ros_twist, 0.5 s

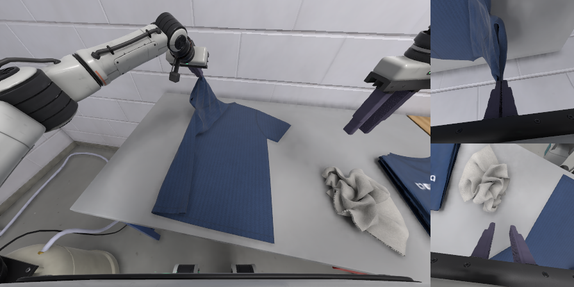R 433 -381 1031, 0 0 -100, -10 99 0, 35. L 774 66 1033, 73 -16 -67, 21 98 0, 2. Base. Head 0 48. Camera 149 0 1287, 67 0 -74, 0 -100 0

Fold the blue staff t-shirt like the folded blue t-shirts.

right_twist: {linear: {x: 0.000, y: 0.000, z: 0.000}, angular: {x: 0.00, y: 0.00, z: 0.00}}
right_gripper: {position: 0.035}
left_twist: {linear: {x: 0.029, y: 0.135, z: -0.008}, angular: {x: 0.00, y: 0.01, z: 0.17}}
left_gripper: {position: 0.003}
cmd_vel: {linear: {x: 0.000, y: 0.000}, angular: {z: 0.000}}
head: {pan: 0.00, tilt: 0.00}
